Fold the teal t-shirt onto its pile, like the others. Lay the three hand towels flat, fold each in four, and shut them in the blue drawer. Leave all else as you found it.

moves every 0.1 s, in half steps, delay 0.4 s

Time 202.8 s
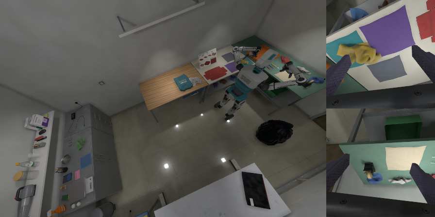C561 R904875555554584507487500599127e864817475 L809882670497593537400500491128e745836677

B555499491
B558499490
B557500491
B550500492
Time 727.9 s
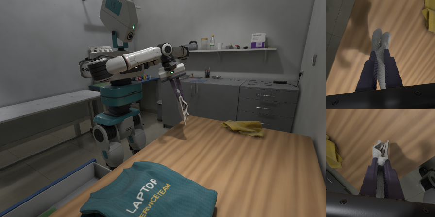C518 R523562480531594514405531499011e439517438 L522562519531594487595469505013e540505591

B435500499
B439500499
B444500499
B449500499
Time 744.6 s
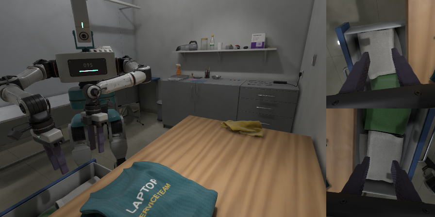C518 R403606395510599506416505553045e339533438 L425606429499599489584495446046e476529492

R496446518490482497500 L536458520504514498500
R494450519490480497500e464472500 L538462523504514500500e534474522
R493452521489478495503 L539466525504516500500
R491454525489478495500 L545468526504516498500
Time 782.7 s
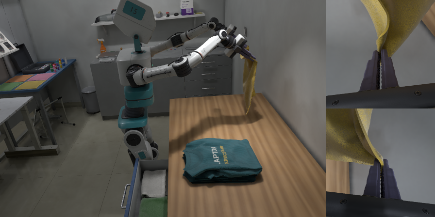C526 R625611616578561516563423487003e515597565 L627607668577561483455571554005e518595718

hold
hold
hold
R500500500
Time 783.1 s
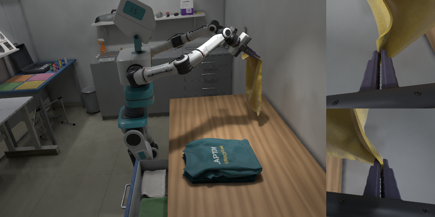C526 R629609614578561514562421495003e516596569 L628609666578560482450577540005e518597718

hold
hold
hold
hold
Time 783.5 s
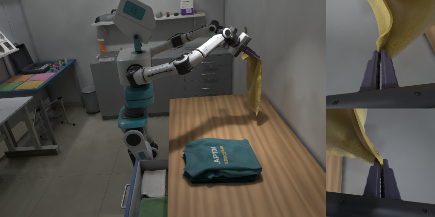C526 R629610614578561514562421495003e516596569 L628610666578560482450577540005e518597718

hold
hold
hold
hold
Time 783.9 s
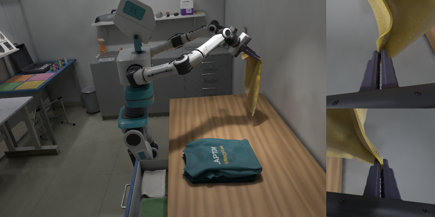C526 R629610614578561514562421495003e516596569 L628610666578560482450577540005e518597718

hold
hold
hold
hold
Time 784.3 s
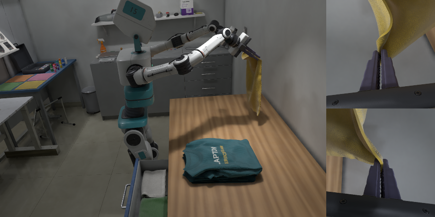C526 R629610614578561514562421495003e516596569 L628610666578560482450577540005e518597718

hold
hold
hold
hold
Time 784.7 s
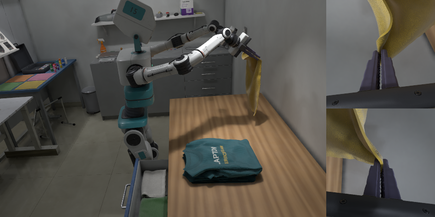C526 R629610614578561514562421495003e516596569 L628610666578560482450577540005e518597718

hold
hold
hold
hold
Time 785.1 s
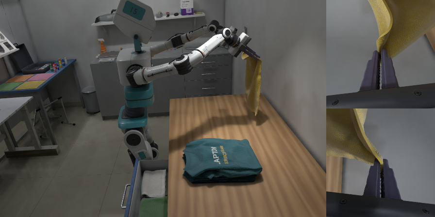C526 R629610614578561514562421495003e516596569 L628610666578560482450577540005e518597718

hold
hold
hold
hold
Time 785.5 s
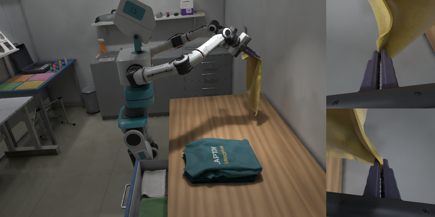C526 R629610614578561514562421495003e516596569 L628610666578560482450577540005e518597718

hold
hold
hold
hold
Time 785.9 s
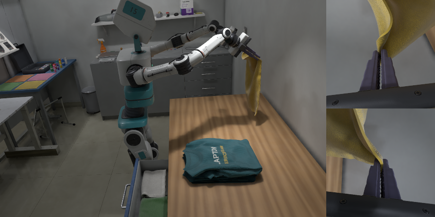C526 R629610614578561514562421495003e516596569 L628610666578560482450577540005e518597718

hold
hold
hold
hold
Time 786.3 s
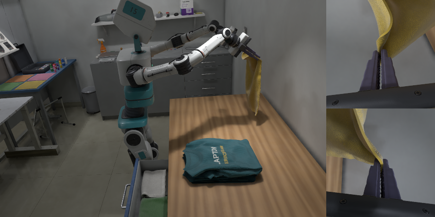C526 R629610614578561514562421495003e516596569 L628610666578560482450577540005e518597718

hold
hold
hold
hold
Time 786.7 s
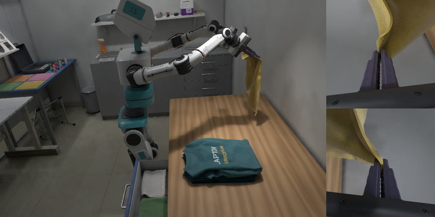C526 R629610614578561514562421495003e516596569 L628610666578560482450577540005e518597718

hold
hold
hold
hold
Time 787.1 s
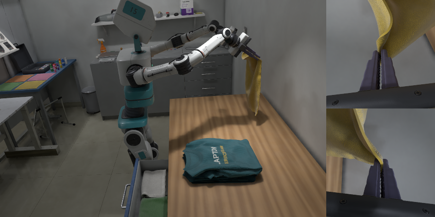C526 R629610614578561514562421495003e516596569 L628610666578560482450577540005e518597718

hold
hold
hold
hold
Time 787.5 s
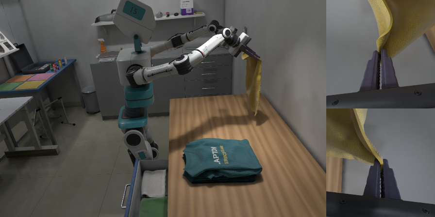C526 R629610614578561514562421495003e516596569 L628610666578560482450577540005e518597718

hold
hold
hold
hold
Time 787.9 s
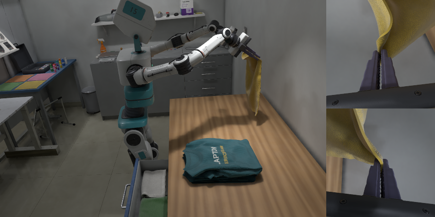C526 R629610614578561514562421495003e516596569 L628610666578560482450577540005e518597718

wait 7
R497518500500498503500 L497518500499500504500
R493534500501498506500 L492536501498500506500
R488542499501500508500 L489542501498500506500
R484544498501500508500 L483542502498502506500
R478542499500498507500 L479542501500502507500
R476542499500498507500 L476542499498500509500
R471544498501500508500 L471542498498500509500
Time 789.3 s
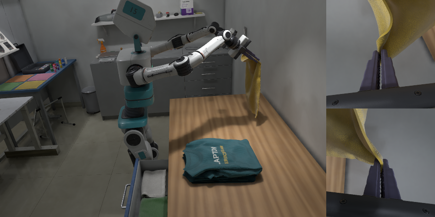C526 R628614614577563515564423495003e516598568 L627614666576562481448576540005e518598719

R466544499501498508500 L466544502498502509500
R457544500500498510500 L457544500498502509500e498516539
R452546501501498511500 L450546499499502512500
R447546500501498511500e478510466 L446546499499502512500
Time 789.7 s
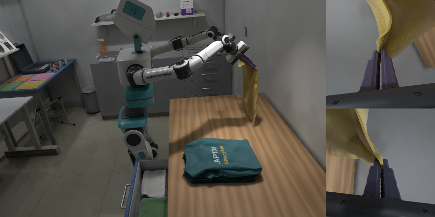C526 R623624614573567515568427495003e515601564 L622624666573566480444573539005e519603725

R444548500501498511500e480506470 L446548499499502512500
R444548500500500510500 L444550500499502512500
R443550499500500510500 L444552500499502512500
R441554498500498513500 L443554499499502512500
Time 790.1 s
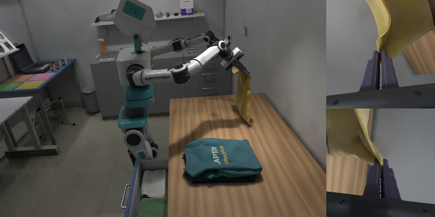C526 R614634614568571517573432495003e512604557 L613634666568570478440570539005e519608733

R440558499500498513500 L440556497499502512500
R438558498501498511500 L438558498499502512500e492520530
R437558500501498511500 L437560500499500512500
R437558500501498511500 L436558499499502512500
